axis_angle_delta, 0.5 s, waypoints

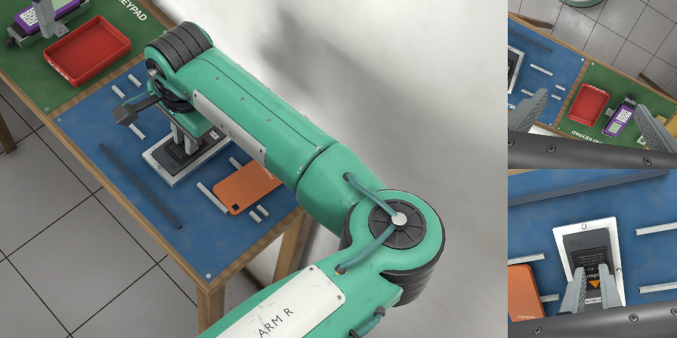R 577 -64 32, 0 0 -100, 30 95 0, 17. L 532 176 232, 0 0 -100, 0 100 0, 110. Camera 122 -379 919, 46 19 -87, 48 -87 6

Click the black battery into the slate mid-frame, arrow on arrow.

right position: 0.0 0.0 -0.6; rotation: 0.31 -0.95 0.01 0.1
left position: 0.0 0.0 0.0; rotation: 0.39 -0.92 0.00 0.1
